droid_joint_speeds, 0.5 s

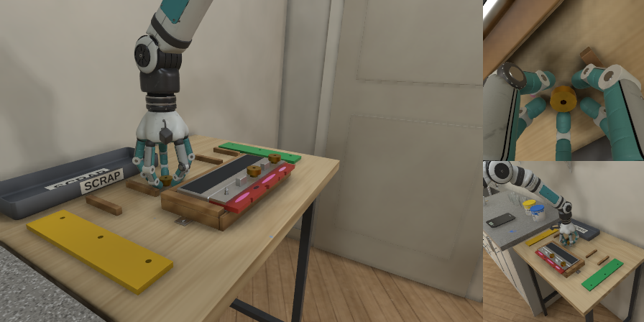R joints 22 72 66 0 42 3, 664 -245 18, 0 0 -100, 91 -42 0, 41, tips 0 -28 146, 27 -9 146, 17 23 146, -17 24 146, -28 -9 146. Torso joints 882. Base. Camera 396 293 258, 17 -93 -32, -98 -19 3

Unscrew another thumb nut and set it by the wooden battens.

[0.01, -0.20, 0.23, 0.01, -0.13, 0.41, 0.74, 0.000, 0.000, 0.000, 0.000, 0.000, 0.000, -0.001, 0.001, 0.002, 0.000, 0.000, 0.000, 0.000, 0.000, 0.000, 0.000, 0.000, 0.000, 0.000]
